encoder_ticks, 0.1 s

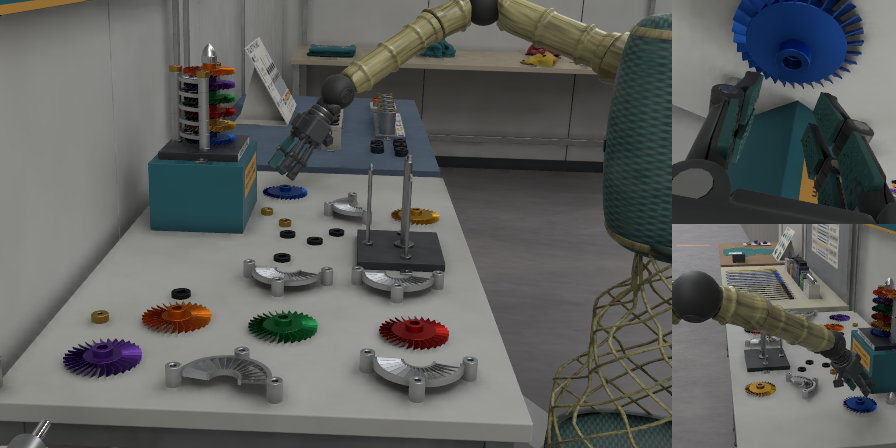R joints 111 22 48 85 -70 -22 8, 951 7 72, 45 44 -78, -71 71 -1, 47. Torso joints 564. Base. Camera 263 1955 579, 26 -92 -30, -96 -28 3
3315,2301,2600,3011,1250,1794,2138,47,564,0,0,2048

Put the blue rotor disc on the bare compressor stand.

3311,2299,2592,3010,1245,1810,2143,47,564,0,0,2048
